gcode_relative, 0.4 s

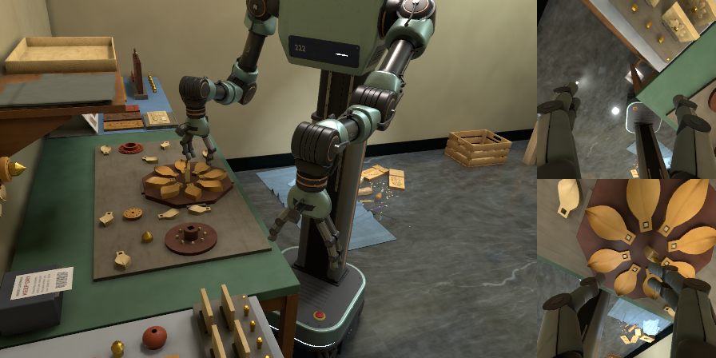R 345 -299 127, -6 1 -100, -6 -100 0, 59, tips 0 -38 146, 12 38 147, -12 38 147. L 656 237 191, 0 0 -100, 0 -100 0, 126, tips 0 75 145, 12 -74 147, -12 -74 147. Base. Camera 1312 516 720, -77 -44 -47, -52 85 5

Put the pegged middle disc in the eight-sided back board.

T1 G91 G1 X96.3 Y66.8 Z-27.7 A0.0 B-1.3 C-2.7 S59.3
T2 G91 G1 X0.0 Y0.4 Z-0.1
